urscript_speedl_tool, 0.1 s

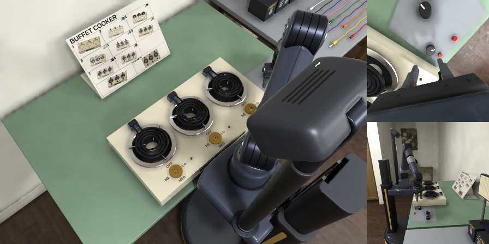R 382 1012 767, -1 100 -1, 100 1 5, 51. Base. Camera 1118, 0 87 50, 100 0 0

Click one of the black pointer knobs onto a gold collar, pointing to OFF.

speedl(in_tool([0.040, 0.031, 0.118, 0.00, 0.00, 0.00]), a=5)
rq_move(137)
set_base([0.000, 0.000, 0.00])
